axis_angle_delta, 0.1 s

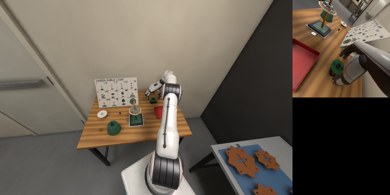R 651 -335 68, 1 0 -100, 37 93 1, 98, tips 22 6 177, 33 126 178, 9 126 178, -14 57 93, -30 56 84. Camera 15 114 797, 64 -36 -68, -49 -87 0

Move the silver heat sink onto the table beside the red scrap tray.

position: 0.0 0.1 3.0; rotation: 0.55 0.83 -0.06 0.3; gripper: 9.8; thumb: 0.0 0.0 0.0; index: 0.0 0.0 0.0; middle: 0.0 0.0 0.0; ring: 0.0 0.0 0.0; little: 0.0 0.0 0.0
